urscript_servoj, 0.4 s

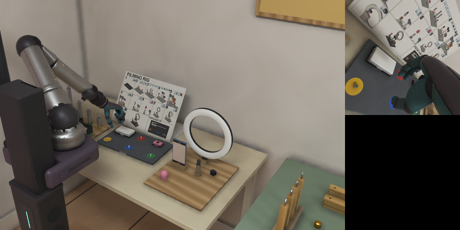R joints -73 55 -50 117 17 5 27, 478 141 860, -3 -29 -96, 100 -8 0, 44, tips 15 17 124, 24 76 126, 7 76 125, -10 40 66, -22 39 60. Torso joints 703. Base. Camera -679 -1016 1781, 72 50 -47, 58 -81 2
servoj([-1.2756, 0.9568, -0.8665, 2.0358, 0.2977, 0.0850, 0.4666])
rq_move(138)
set_thumb([0.015, 0.017, 0.124])
set_index([0.024, 0.076, 0.126])
set_middle([0.007, 0.076, 0.125])
set_ring([-0.010, 0.040, 0.066])
set_little([-0.022, 0.039, 0.060])
set_torso([0.703])
set_base([0.000, 0.000, 0.0000])

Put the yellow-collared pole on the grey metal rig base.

servoj([-1.2224, 0.8843, -0.7479, 1.8964, 0.3214, 0.1067, 0.4718])
set_index([0.024, 0.076, 0.125])
set_little([-0.021, 0.039, 0.060])
